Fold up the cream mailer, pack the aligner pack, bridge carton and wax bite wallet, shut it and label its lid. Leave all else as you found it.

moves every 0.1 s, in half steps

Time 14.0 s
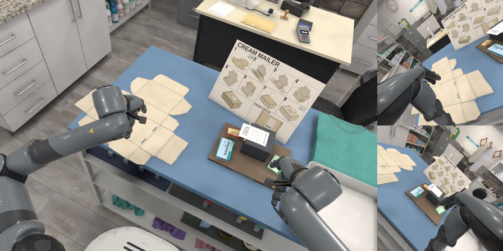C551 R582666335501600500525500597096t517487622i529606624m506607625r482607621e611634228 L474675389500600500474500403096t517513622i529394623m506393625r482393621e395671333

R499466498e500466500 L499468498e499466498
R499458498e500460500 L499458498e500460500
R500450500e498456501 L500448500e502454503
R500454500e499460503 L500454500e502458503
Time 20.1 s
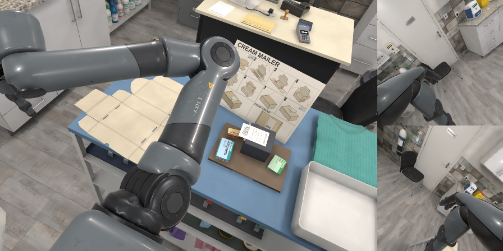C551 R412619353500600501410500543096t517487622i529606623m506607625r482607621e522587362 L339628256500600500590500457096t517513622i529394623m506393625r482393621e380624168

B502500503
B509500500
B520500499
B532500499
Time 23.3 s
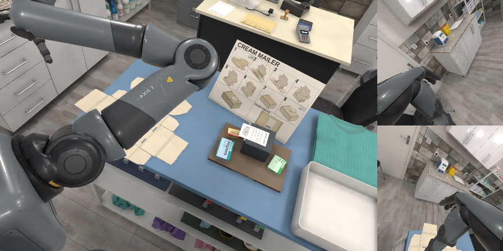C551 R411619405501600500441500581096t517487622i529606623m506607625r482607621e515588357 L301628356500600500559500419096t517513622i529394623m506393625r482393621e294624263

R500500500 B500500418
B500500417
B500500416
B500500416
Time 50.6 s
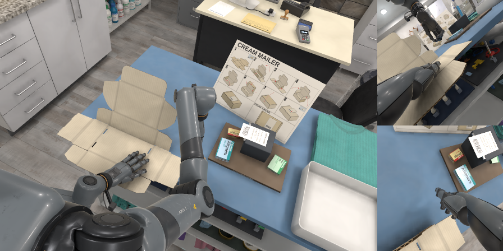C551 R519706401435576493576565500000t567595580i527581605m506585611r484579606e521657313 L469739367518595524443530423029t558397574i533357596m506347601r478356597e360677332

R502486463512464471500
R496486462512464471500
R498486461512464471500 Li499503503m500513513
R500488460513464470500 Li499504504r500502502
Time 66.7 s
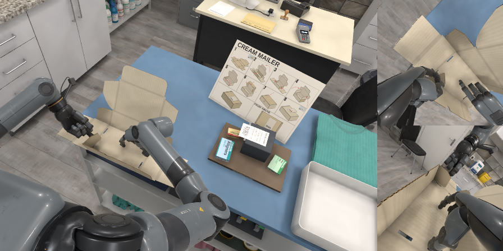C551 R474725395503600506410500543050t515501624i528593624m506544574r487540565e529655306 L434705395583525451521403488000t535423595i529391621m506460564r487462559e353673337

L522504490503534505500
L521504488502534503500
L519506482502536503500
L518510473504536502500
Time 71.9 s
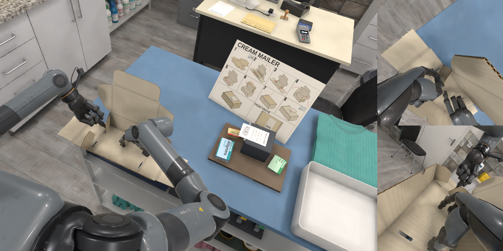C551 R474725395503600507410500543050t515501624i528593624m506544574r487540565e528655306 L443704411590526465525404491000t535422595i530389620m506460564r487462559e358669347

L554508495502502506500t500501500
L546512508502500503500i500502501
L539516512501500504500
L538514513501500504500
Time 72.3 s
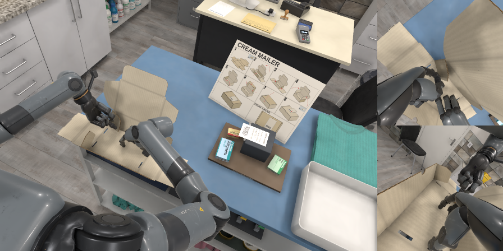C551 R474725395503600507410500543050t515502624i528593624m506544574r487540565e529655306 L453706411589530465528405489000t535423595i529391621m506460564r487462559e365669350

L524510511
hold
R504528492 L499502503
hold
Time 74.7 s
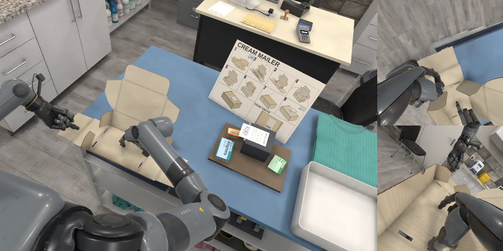C551 R474725395503600507410500543050t515501624i528593624m506544574r487540565e529655306 L413706407597523491523403497000t535423595i530390620m506460564r487462559e341671328

L422510477499474498500
L422508477499476498500
L422508477499476498500
L428510478498476501500
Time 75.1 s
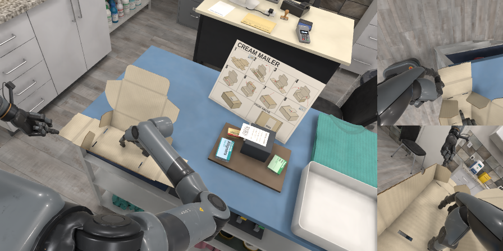C551 R474725395503600507410500543050t515501624i528593624m506544574r487540565e529655306 L395707402597523510523403502000t535423595i530390620m506460564r487462559e333670311

L445520486498480501500
L466530496499484498500
R507528493 L503546512
L537554523
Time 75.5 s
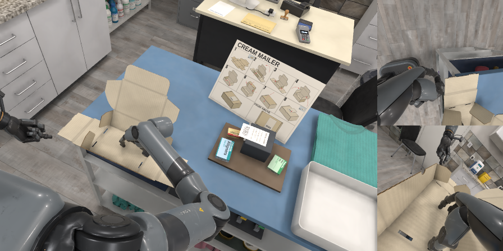C551 R474725395504600507410500543050t515501624i528593624m506544574r487540565e529655306 L390713401596522519522402504000t535423595i530390620m506460564r487462559e333671304

L561542531
L569516529
L547472517
R506528494 L518436505500502500500i500501501
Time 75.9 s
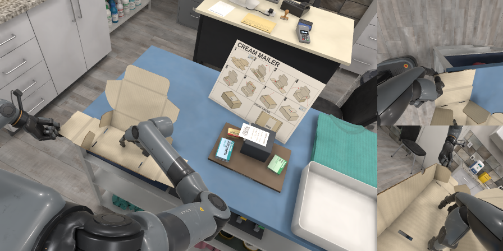C551 R474725395503600506410500543050t515502624i528593624m506544574r487540565e529655306 L402716406596522519522402505000t535423595i530390620m506460564r487462559e339674310

L513422498500504500500
L524424493500508500500
L535426491500510500500
L541430490498512501500
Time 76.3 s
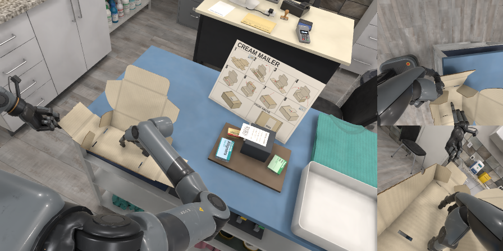C551 R474725395503600506410500543050t515501624i528593624m506544574r487540565e528655306 L408696404597522514522403503000t535423595i530389620m506460564r487462559e337672312

L552440487500514500500
L562450485500516500500
L568458484500518500500
L573468483500520500500
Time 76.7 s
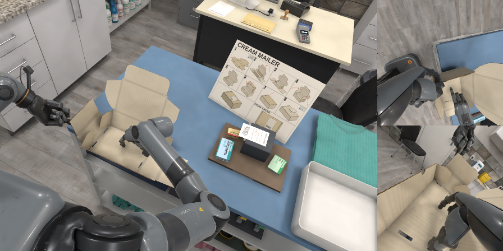C551 R474725395503600506410500543050t515501624i528593624m506544574r487540565e528655306 L421685399597523502523403500000t535423595i530389620m506460564r487462559e338672320

L576482484499520498500i500502501
L579494481499520498500
L579508481500520500500i500502500
L574518482500518500500i500501500
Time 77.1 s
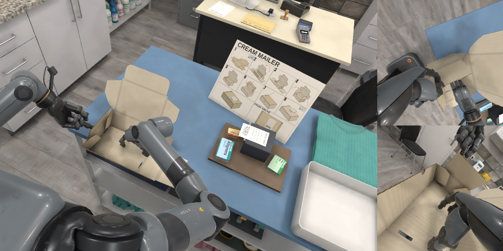C551 R474725395503600506410500543050t515501624i528593624m506544574r487540565e528655306 L436684395597523488523403497000t535423595i529390621m506460564r487462559e344673328

L556522487500512500500i500501500
R507528493 L541522492499506498500
L533522495499504498500
L529522497499504498500
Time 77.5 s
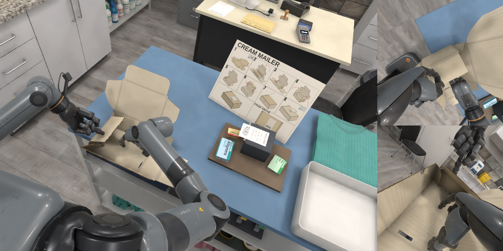C551 R474725395503600507410500543050t515501624i528593624m506544574r487540565e529655306 L446689391596523482522403495000t535423595i529391621m506460564r487462559e349674331

L519516500
hold
hold
Li500499499
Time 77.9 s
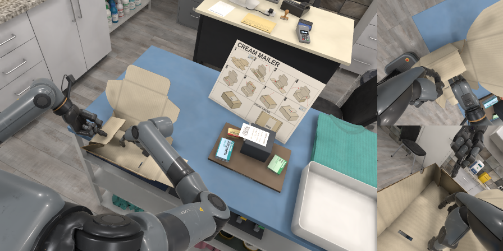C551 R474725395503600507410500543050t515502624i528593624m506544574r487540565e529655306 L447690391596522481522403495000t535423595i529392621m506460564r487462559e350674331

Li500498499
hold
R506528494 L502502503i500497499
hold
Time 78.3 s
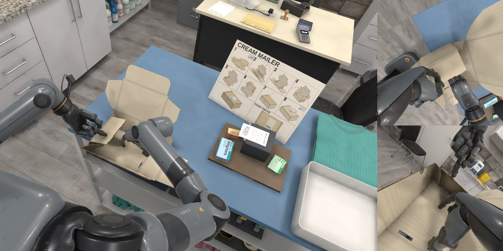C551 R474725395503600506410500543050t515501624i528593624m506544574r487540565e529655306 L447690391596522481522402495000t535423595i529392621m506460564r487462559e350674331

L488490508
L471474517i500497500
L459464522
L459460522
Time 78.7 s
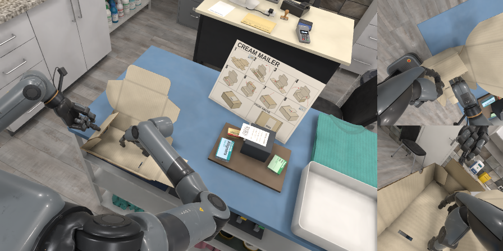C551 R474725395503600506410500543050t515501624i528593624m506544574r487540565e528655306 L440683394596522481522403496000t535423595i530389621m506460564r487462559e347673332

L462458523i500498499
L464456521501502502500
L466470520509518513500i500500499
L468488521522542529500i500502500
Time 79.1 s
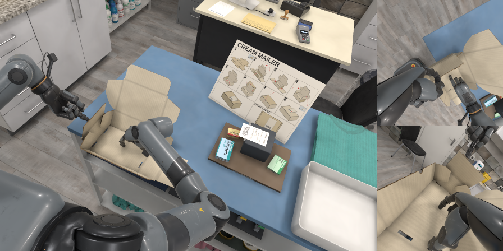C551 R474725395503600507410500543050t515501624i528593624m506544574r487540565e528655306 L433676397594527477526404491000t535423595i530388620m506460564r487462559e344669337

L471496522530556538500i500502501e476432580
L473496520531558540500e467412584
L473498518529558541500e469404576
L473500518529556541500e478402568
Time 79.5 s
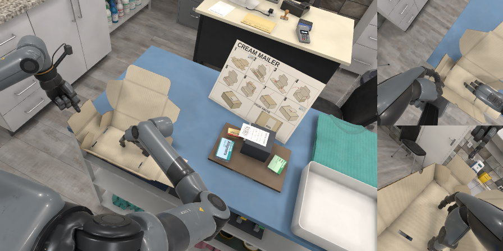C551 R474725395503600506410500543050t515501624i528593624m506544574r487540565e529655306 L424676399559563450541423452000t535423595i530390621m506460564r487462559e338651354

L482500517531556540500e495420554
L493502514531558537500e506432546
L502504513533560524500e503450529
L508506512534564508500e489474505
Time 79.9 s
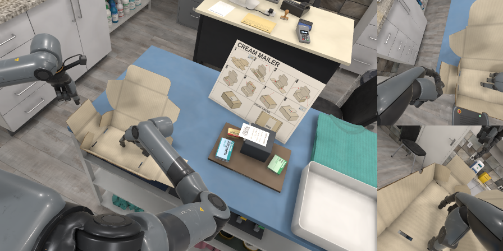C551 R474725395503600506410500543050t515501624i528593624m506544574r487540565e528655306 L421677402519585451526447419000t535423595i530390621m506460564r487462559e337636364

L514506507535566498500
L518506505534568494500
L522508507533568495500e483508485
L526510507533568495500
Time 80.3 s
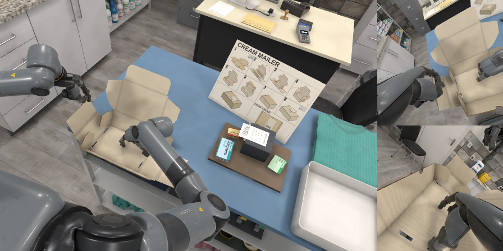C551 R474725395503600507410500543050t515501624i528593624m506544574r487540565e528655306 L424678403500595470478471407000t535423595i530390621m506460564r487462559e334635362

L527512504533568495500
L524510503533568495500
L525512505524570493500
L528514506513572491500
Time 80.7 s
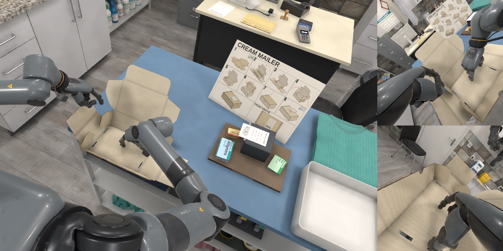C551 R474725395503600507410500543050t515501624i528593624m506544574r487540565e529655306 L429680404494600493431491428000t535423595i530390621m506460564r487462559e331634359

L529516507506574491500
L530516506502576492500
L529516505500576493500
L531516503500576493500
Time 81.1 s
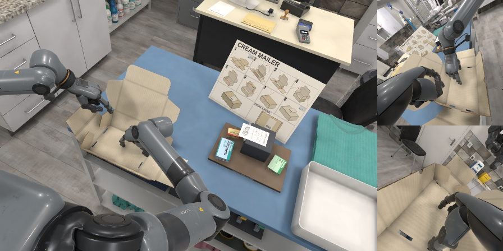C551 R474725395503600506410500543050t515501624i528593624m506544574r487540565e529655306 L434683405496600498404496471000t535423595i530390621m506460564r487462559e333632362

L531516503500576493500
L531514503500574493500
L522510505499554496500
hold
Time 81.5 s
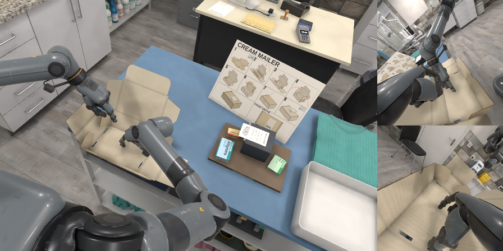C551 R474725395503600506410500543050t515501624i528593624m506544574r487540565e529655306 L441686405500600500403500523000t535423595i530390621m506460564r487462559e342633368

L502502503500504500500
hold
hold
Lt500503504m500500502
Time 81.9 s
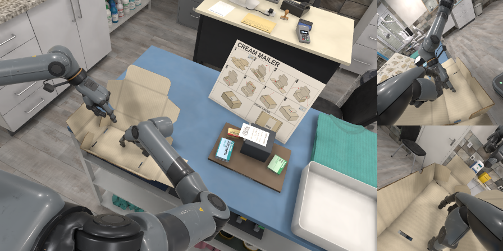C551 R474725395503600506410500543050t515501624i528593624m506544574r487540565e528655306 L440686405500600500403500523000t535423595i530390621m506460565r487462559e342633368

Lt498520519i500502501m500503514r500500501
Lt492546529i500503502m500483545r500499503
Lt488569525i499506503m500455556r500499504
Lt485565511i500504502m500435541r500499505
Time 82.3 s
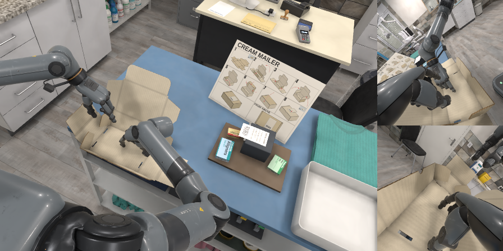C551 R474725395503600506410500543050t515501624i528593624m506544574r487540565e528655306 L440686405500600500403500523029t529465624i529393623m506446610r487462562e342633368

Lt488547498i500501501m500449515r500498504
Lt493524495m500473501r500498503
Lt497511497m500490499r500499502
hold
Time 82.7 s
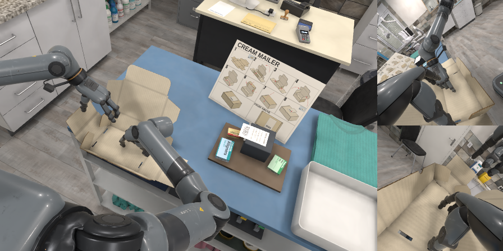C551 R474725395503600506410500543050t515501624i528593624m506544574r487540565e528655306 L440686405500600500403500523096t517511622i529395624m506394625r487460566e342633368

hold
R506500494 Lt500489502i499506501m500506500
R506468491496502498500 Li499511501m500511500
R511430491497516502500t501499500i500499501m500500501r500500502 Lt500490501i499510500m500512500
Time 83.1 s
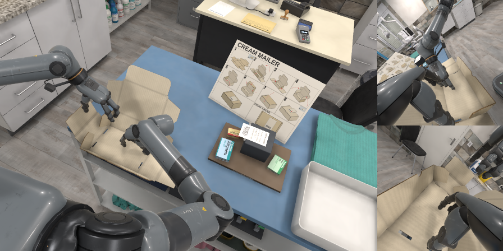C551 R475720394504600505411501545049t517502624i528591625m506544574r487540565e530655305 L441686406500600500403500523084t517503624i528405626m506401625r487460567e342634368

R515410483494530506500 Lt500490500i499508499m500512500
R518420473493538507500m500500501 Lt500492500i499507499m500505500
R523438473493544504500 L504504495t500492501i500503501m500504500r500500499
R527462475495550503500 L519524490500508500500t500499500i500501500r500499500
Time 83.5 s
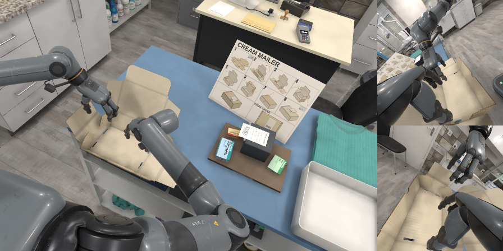C551 R479704389500600500428500570050t517501624i528592625m506544575r487540567e537651296 L441687405500600500403500524067t517493624i527411625m506410625r487460566e342634368

R526478478496554501500 L536546481500516500500t500495500i500503500m500503500r500500499
R526484478497554499500 L542556477500518500500t500483498i499510499m500509499r500500498
R528486474497554499500 L541558478500516500500t500502500i500500499m500502500r500500501
R528486474497554499500 L529562483501510502500t500506500i500498500r500500501
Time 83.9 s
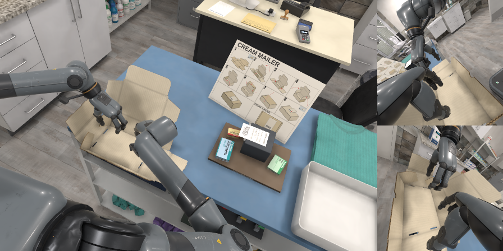C551 R484700384499600498458501591050t517501624i528592625m506544575r487540567e538654285 L449698401500600499406500535051t517484624i527417625m506416624r487460565e351640370

R528488474497554499500 L519568490t500509500
R528488474496554498500 L511572495503500501500e521522496
R527490475496554498500 L507574496502500503500
R526490473497554499500 L504574499
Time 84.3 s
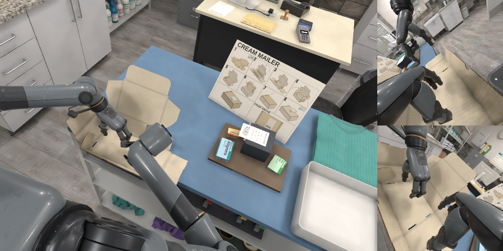C551 R491697378499600497503503600050t517501624i528592625m506544575r487540567e536659278 L452715399497600500407497537064t517493624i527413625m506413625r487460567e356645369

R527490472496554501500 L502572499
R524492475494554502500 L500552500
R519496478491552504500 L500532500
R515500483487550509500e479518512 L500524500
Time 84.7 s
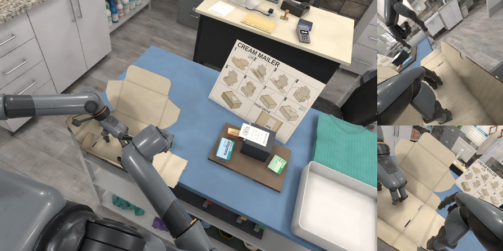C551 R496695372493600494542509590050t517501624i528592625m506544575r487540567e531664275 L453725399498600501407498537063t517493624i527414625m506414624r487460567e360650367

R514502486486550512500e478518514 L497526499
R515502490486550514500e474522515 L496528501i500499500
R517504489486550514500e471524514 L497526502
R517504489486550514500e470524513 Lm500498501
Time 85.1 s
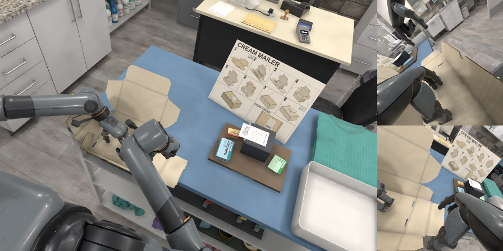C551 R498695368479597490571522566050t517501624i528592625m506544575r487540567e526668277 L453725399499600500407499537063t517494624i527414624m506415624r487460567e361650367

R517504489486550514500e470522513 L496526501i500498500m500497501
R515504490486550514500e468520514
R515504490486550514500e468520514 Li500497500m500496501
R515504490486550514500e487506513
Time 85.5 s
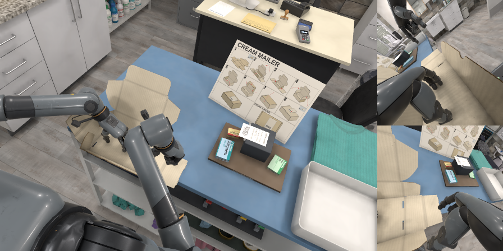C551 R500695365466594491586535536050t517501624i528592625m506544575r487540567e519673279 L453725399499600501407499537063t517494624i527414624m506415624r487460567e360650367

R513504491487546513500e534476511 Lt499500500m500495502
R509502496491528508500e543470507 Li500497501
Re521486503
Lm500494502
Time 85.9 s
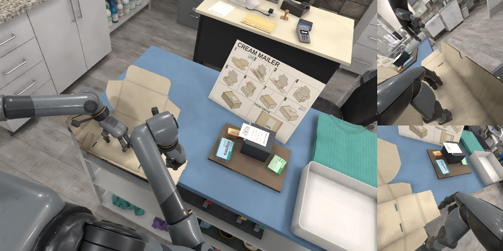C551 R502695364459591494590542514050t517501624i528592625m506544575r487540567e524669281 L453725399500600501407500537063t517493624i527414625m506415624r487460567e360650367

hold
Li500496500
Lm500494501
R504504507
R503504508 Lt500501500i500496500
